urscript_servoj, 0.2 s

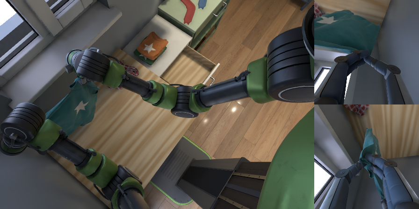R joints -28 22 107 -23 -80 -141, 616 26 1228, 24 17 -95, -95 22 -20, 0, tips 0 -5 146, 12 4 146, -12 6 148. L joints 0 19 114 -43 -107 -99, 603 296 1231, 41 1 -91, -8 100 -2, 0, tips 0 2 140, 12 -2 143, -12 -9 145. Torso joints 835. Base. Camera 210 106 1918, 15 -24 -96, -79 -61 3
servoj([-0.4973, 0.3855, 1.8616, -0.4041, -1.3985, -2.4691]) # right
rq_move(255) # right
set_thumb([0.000, -0.005, 0.146]) # right
set_index([0.012, 0.004, 0.146]) # right
set_middle([-0.012, 0.006, 0.148]) # right
servoj([0.0040, 0.3249, 1.9926, -0.7435, -1.8610, -1.7268]) # left
rq_move(255) # left
set_thumb([0.000, 0.002, 0.140]) # left
set_index([0.012, -0.002, 0.143]) # left
set_middle([-0.012, -0.009, 0.145]) # left
set_torso([0.835])
set_base([0.000, 0.000, 0.0000])

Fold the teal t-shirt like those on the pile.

servoj([-0.5126, 0.4440, 1.8281, -0.4223, -1.4553, -2.5341]) # right
set_thumb([0.000, 0.023, 0.128]) # right
set_index([0.012, -0.016, 0.135]) # right
set_middle([-0.012, -0.017, 0.135]) # right
servoj([0.0131, 0.3181, 1.9488, -0.7451, -1.8374, -1.7060]) # left
set_thumb([0.000, -0.011, 0.133]) # left
set_index([0.012, 0.008, 0.138]) # left
set_middle([-0.012, 0.007, 0.137]) # left
set_base([0.000, 0.000, -0.0001])
